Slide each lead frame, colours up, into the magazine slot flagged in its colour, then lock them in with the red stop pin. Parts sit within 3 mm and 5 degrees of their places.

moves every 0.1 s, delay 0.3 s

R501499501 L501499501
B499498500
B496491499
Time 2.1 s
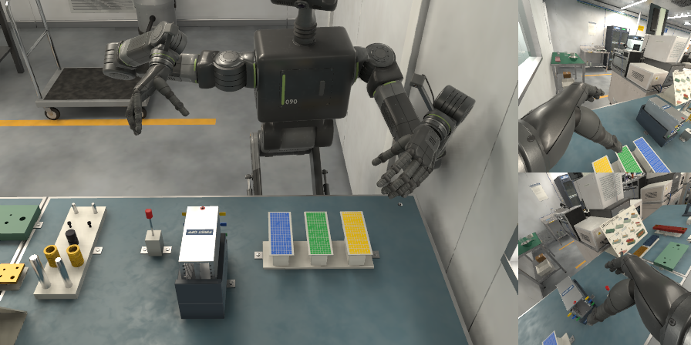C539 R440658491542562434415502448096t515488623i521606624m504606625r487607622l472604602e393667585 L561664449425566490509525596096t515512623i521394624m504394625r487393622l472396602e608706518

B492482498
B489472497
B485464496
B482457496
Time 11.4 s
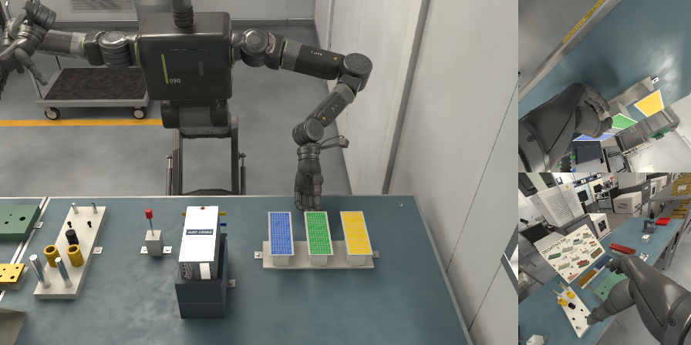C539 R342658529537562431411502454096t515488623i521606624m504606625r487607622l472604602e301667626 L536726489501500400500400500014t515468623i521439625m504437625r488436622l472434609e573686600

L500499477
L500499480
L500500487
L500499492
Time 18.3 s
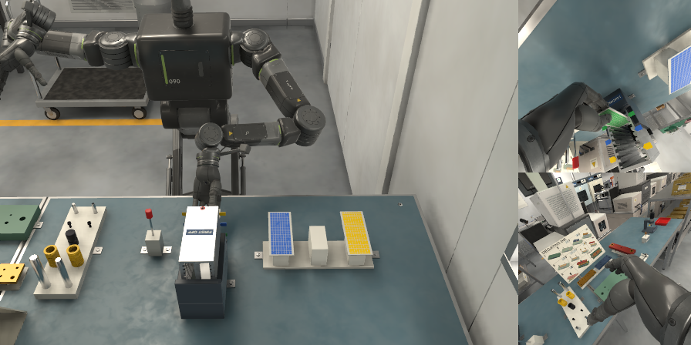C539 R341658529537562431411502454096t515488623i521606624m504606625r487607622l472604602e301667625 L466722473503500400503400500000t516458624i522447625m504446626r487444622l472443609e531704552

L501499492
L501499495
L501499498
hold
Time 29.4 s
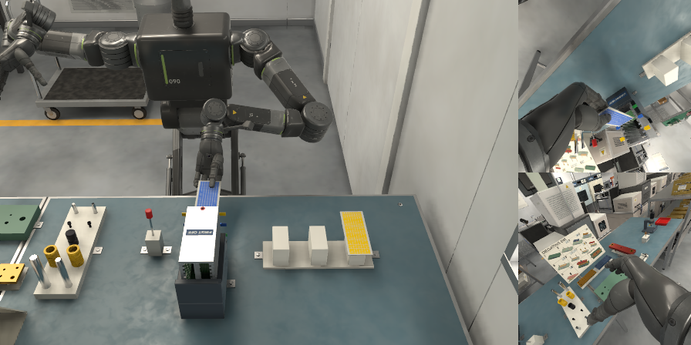C539 R341658529538562431411502454096t515488623i521606624m504606625r487607622l472604602e301667626 L466713495497497400503400503000t514457624i520446624m504445626r488445623l472443609e538703556

hold
L502499501
hold
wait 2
L500499495500499498500
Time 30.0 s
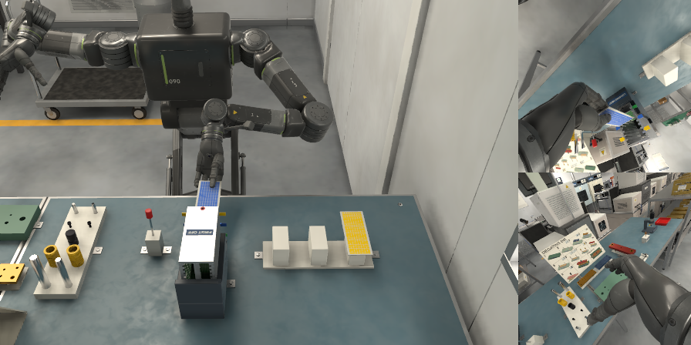C539 R341658529538562431411502454096t515488623i521606624m504606625r487607622l472604602e301667626 L466713495497497400503400503000t514457624i520446624m504445626r488445623l472443609e538703556

L500498491500499497500
L500498489500499497500
L500499487
L501500483
L501500479
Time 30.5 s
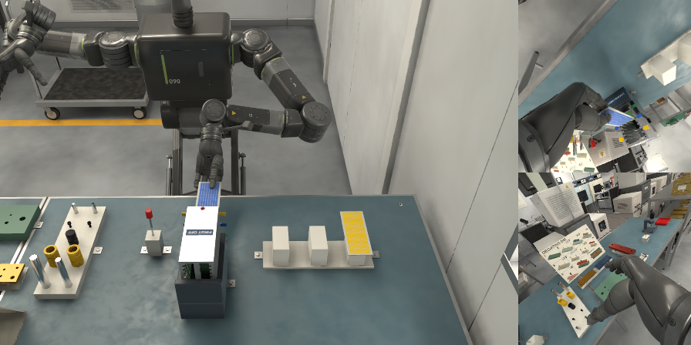C539 R341658529538562431411502454096t515488623i521606624m504606625r487607622l472604602e301667626 L466712492498497400500400503000t514457624i520446624m504445626r488445623l472443609e537702554

L501499472
L501499464
L501499461
L501499463
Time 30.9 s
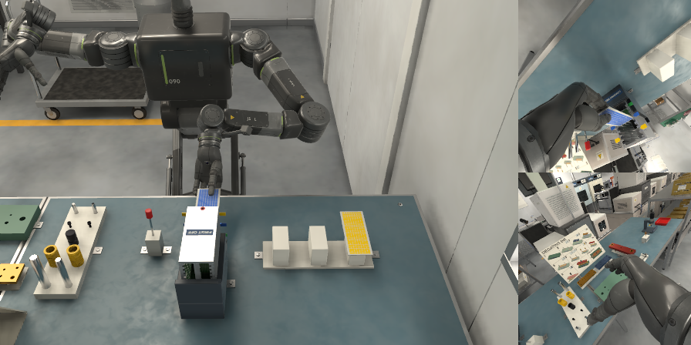C539 R341658529537562431411502454096t515488623i521606624m504606625r487607622l472604602e301667625 L466712485499497400499400503000t514457624i520446624m504445626r488445623l472443609e536702553

L501499471
L501499480
L501499488
L501500494
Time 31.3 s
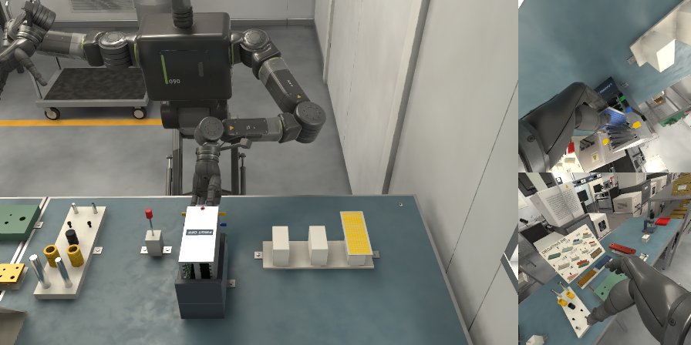C539 R341658529537562432411502454096t515488623i521606624m504606625r487607622l472604602e301667625 L466712468499497400499400503000t514457624i520446624m504445626r488445623l472443609e531699549

L501499498
L501499500
hold
hold
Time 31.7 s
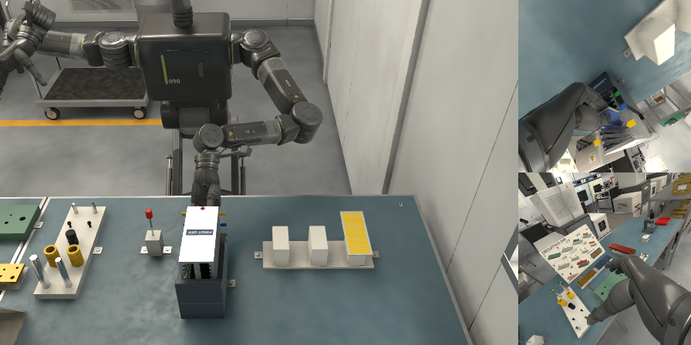C539 R341658529537562432411502454096t515488623i521606624m504606625r487607622l472604602e301667625 L466712463498497400500400503000t514457624i520446624m504445626r488445623l472443609e529699549

Lt500511500i499494500m500494499r500494500l501494500
Lt501509499r501494499
Li498494500m501494500r501494499l501494500
Lt500507500i500494500m500495501r500497500l499495500
Lt499503501i501497500m500498500
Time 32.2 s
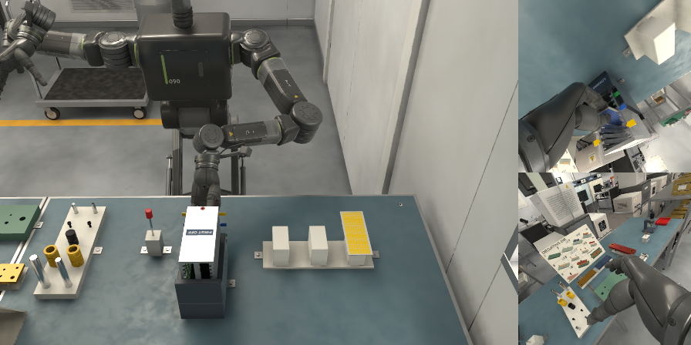C539 R341658529538562432411502454096t515488623i521606624m504606625r487607622l472604602e301667625 L466712463498497400500400503000t514458624i520445624m504444625r488444623l472442610e529699549

Li502499501m499500500r499499500
hold
hold
hold
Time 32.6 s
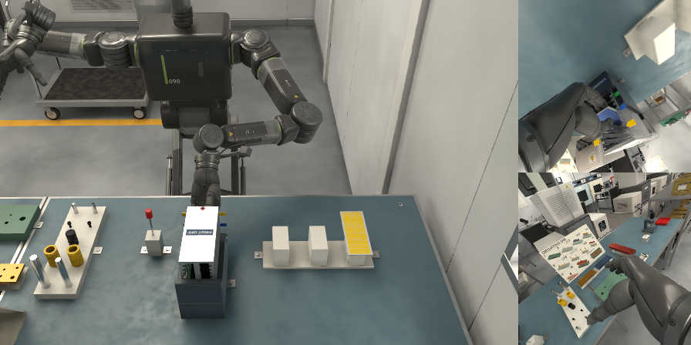C539 R341658529538562432411502454096t515488623i521606624m504606625r487607622l472604602e301667625 L466712463498497400500400503016t515469624i520438624m505437625r488438622l472434610e529699549

hold
L501499510
L501499519
L501500525
L501500526501500500500
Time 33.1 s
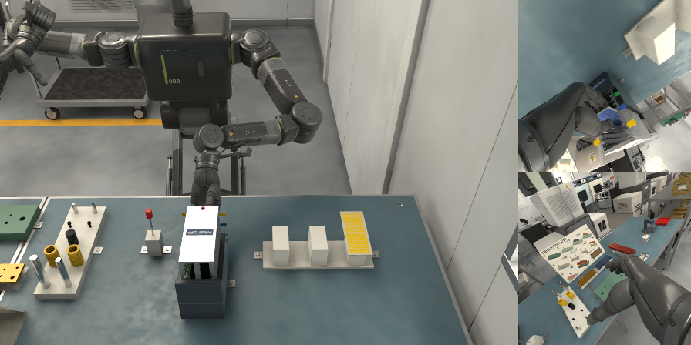C539 R341658529538562432411502454096t515488623i521606624m504606625r487607622l472604602e301667625 L466712463498497400500400503015t514468624i521438625m504438625r488437622l472434610e530699549

L502502518504499500500
L502505509507498501500
L502507501508498501500
L502507496508498500500
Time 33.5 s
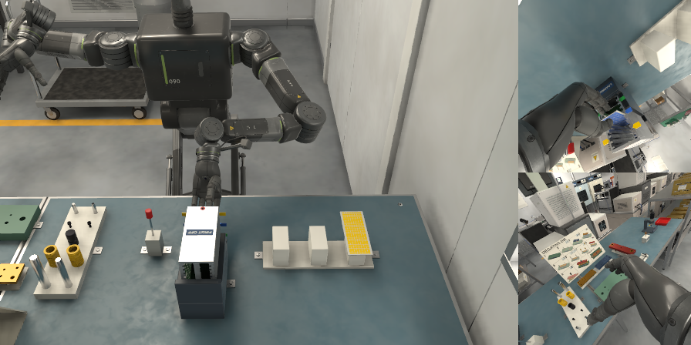C539 R341658529538562432411502454096t515488623i521606624m504606625r487607622l472604602e301667625 L466713473498499400500400501015t514468624i521438625m504438625r488437622l472434610e533700551

L502504489
L501501482
L501500480
L501499479
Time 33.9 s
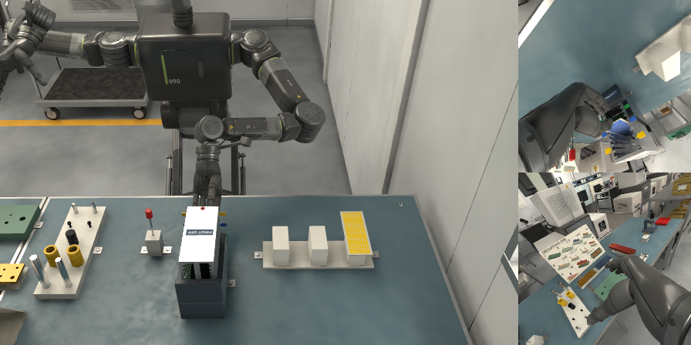C539 R341658529538562432411502454096t515488623i521606624m504606625r487607622l472604602e301667626 L467716473501510401500401490015t514468624i521438625m504438625r488437622l472434610e531699550

L501499479
L501499481
L501499486
L500499492
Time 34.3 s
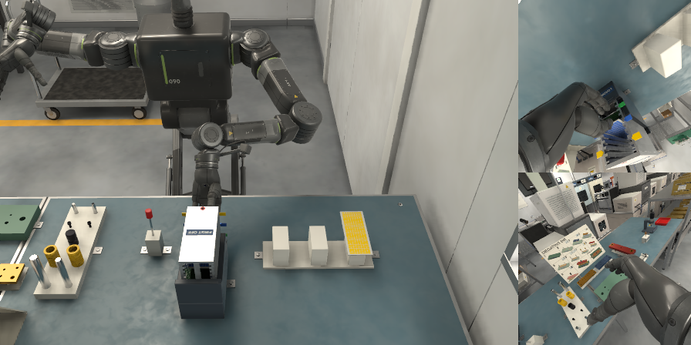C539 R341658529537562431411502454096t515488623i521606624m504606625r487607622l472604602e301667625 L467717464501510401500401490015t514468624i521438625m504438625r488437622l472434610e527698547

L501499497
hold
Lt500501501
Lt500502501
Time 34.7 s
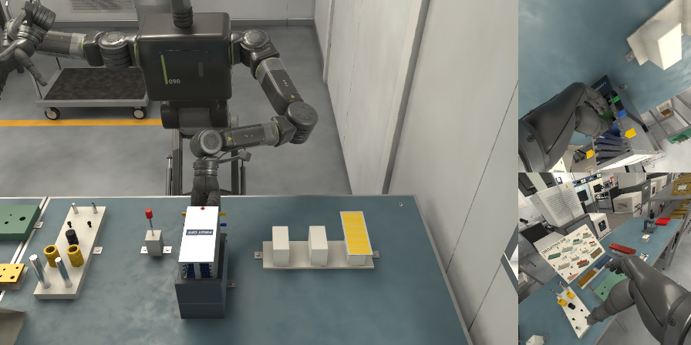C539 R341658529538562432411502454096t515488623i521606624m504606625r487607622l472604602e301667625 L467716459501510401500401490015t514468624i521438625m504438625r488437622l472434610e525697546

L501500501t501503502
L501500512t501504502
L501500527t501504501
L502500543499500500500t500500499
L504499551498500500500t499498499
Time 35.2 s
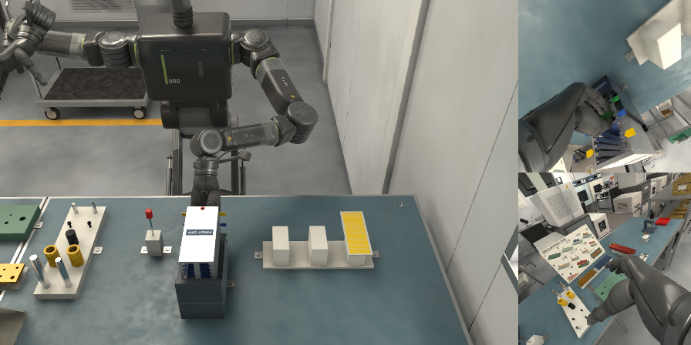C539 R341658529538562432411502454096t515488623i521606624m504606625r487607622l472604602e301667625 L467716459501510400500400490016t515469625i521438625m504438625r488437622l472434610e526698547

L511500552497500500500t499497499
L521502547497499500500
L535504534498499500500
L547505521498500500500
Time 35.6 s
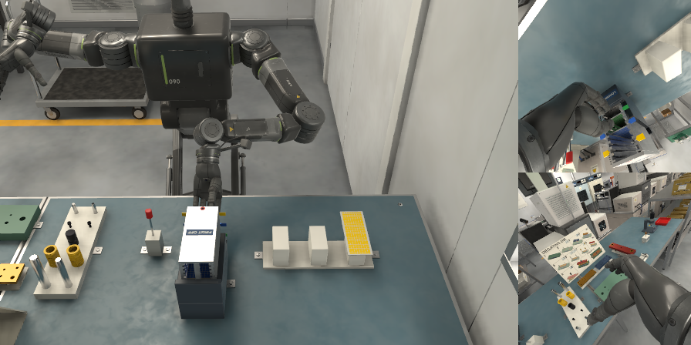C539 R341658529538562432411502454096t515488623i521606624m504606625r487607622l472604602e301667625 L468717478501508400500400492017t515470625i521438625m504438625r488437622l472434610e535701553

L555505510498500500500
L556505503
L555505500499500500500
L555506500499500500500
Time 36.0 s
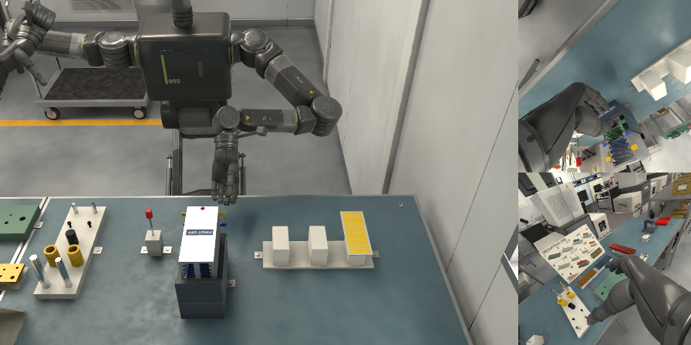C539 R341658529538562432411502454096t515488623i521606624m504606625r487607622l472604602e301667626 L484718491501505400500400495015t514469625i521438625m504438625r488437622l472434610e553699567

L556505500499500500500
L556505500499500500500
L555505500499500500500
L555506500499500500500
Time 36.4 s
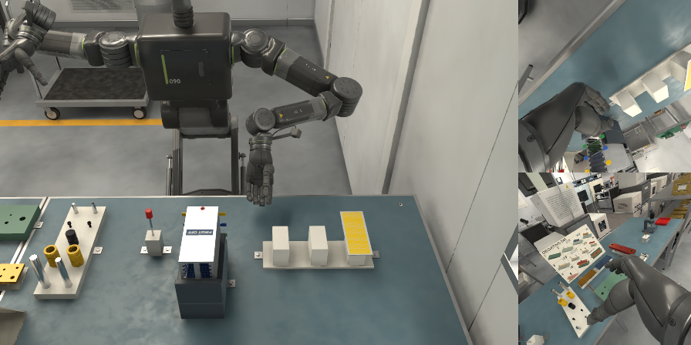C539 R341658529538562431411502454096t515488623i521606624m504606625r487607622l472604602e301667626 L508721492501503400500400497015t514469625i521438625m504438625r488437622l472434610e567692586

L554506499499500500500
L554505499
L552505497
L549505495
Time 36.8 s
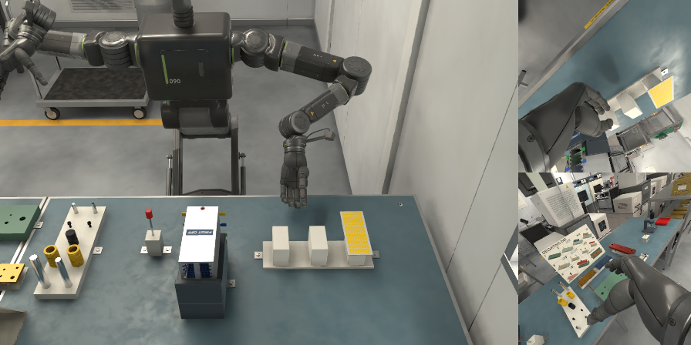C539 R341658530538562431411502454096t515488623i521606624m504606625r487607622l472604602e301667626 L532723492501501400500400499015t514469625i521438625m504438625r488437622l472434610e573684602

L537503495499500500500
L526501495
L516501496
L509500498
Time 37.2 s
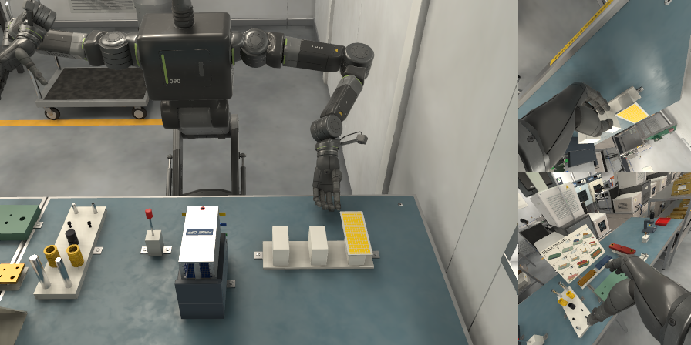C539 R342658530537562431411502454096t515488623i521606624m504606625r487607622l472604602e301667626 L554725491501501400500400499015t514469625i521438625m504438625r488437622l472434610e575679609

L504500499
hold
hold
hold
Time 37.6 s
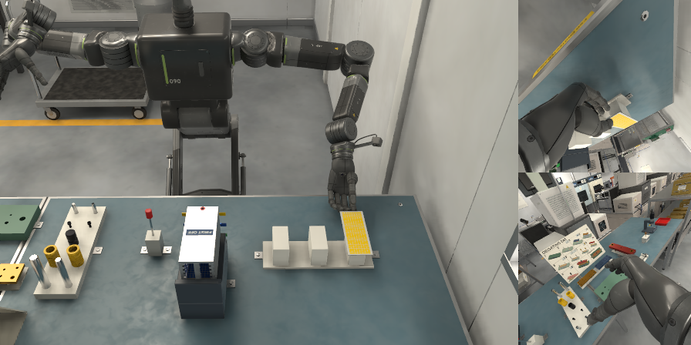C539 R342658529537562431411502454096t515488623i521606624m504606625r487607622l472604602e301667626 L560726490501500400500400500015t514469625i521438625m504438625r488437622l472434610e575679609

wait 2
L498499499
hold
L499500499
hold
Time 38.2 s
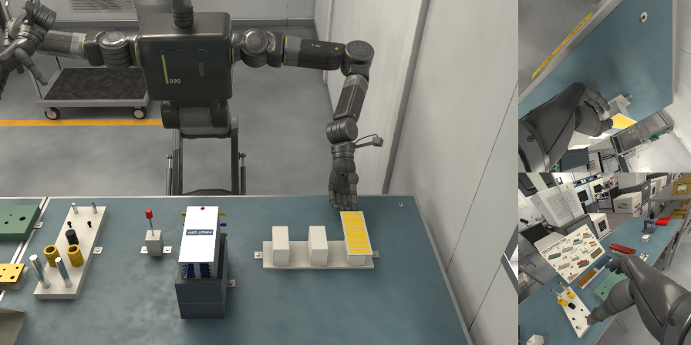C539 R342658530537562431411502454096t515488623i521606624m504606625r487607622l472604602e301667626 L560726490501500400500400500015t514469625i521438625m504438625r488437622l472434610e575679609

hold
L500499489
L499499479
L499500476
L500500479
